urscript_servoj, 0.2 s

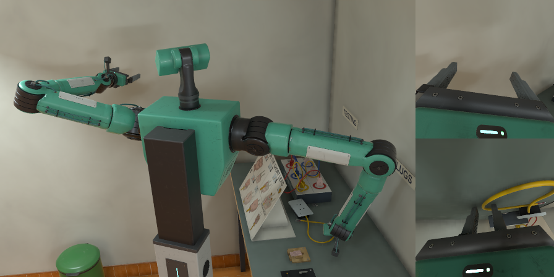R joints 27 86 -107 106 -81 -41 -27, 304 -506 15, 76 17 -63, -22 98 0, 27. L joints 54 137 -52 138 -26 -9 -51, 420 499 636, 100 -3 -7, -5 -97 -22, 110. Torso joints 761. Base. Camera -1217 -631 1165, 83 37 -42, 38 -92 -7
servoj([0.4671, 1.4992, -1.8632, 1.8444, -1.4149, -0.7090, -0.4650]) # right
rq_move(192) # right
servoj([0.9504, 2.3884, -0.9091, 2.4148, -0.4472, -0.1582, -0.8907]) # left
rq_move(0) # left
set_torso([0.761])
set_base([0.000, 0.000, 0.0000])

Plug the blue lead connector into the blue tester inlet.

servoj([0.4707, 1.4960, -1.8610, 1.8423, -1.3982, -0.6871, -0.4760]) # right
rq_move(202) # right
servoj([0.9452, 2.3895, -0.9033, 2.4148, -0.4446, -0.1597, -0.8896]) # left
set_base([0.000, 0.000, -0.0002])
